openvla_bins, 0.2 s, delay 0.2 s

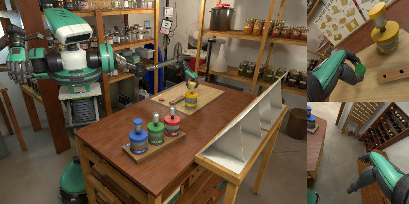R -607 -121 970, -1 89 45, 31 43 -85, 96, tips 15 -12 123, 21 106 124, 4 106 125, -13 107 122, -28 104 102. L 286 -115 1536, 2 89 46, -85 -23 48, 33, tips 15 -21 124, 24 -69 125, 5 -69 125, -10 -42 57, -22 -42 51. Base. Camera 686, 0 -89 -45

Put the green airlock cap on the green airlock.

128 128 128 128 128 128 255 128 128 128 128 128 128 128 128 128 128 128 128 128 128 128 112 113 97 127 131 130 50 128 128 128 128 128 128 128 128 128 128 128 128 128 128 128 128 128 128
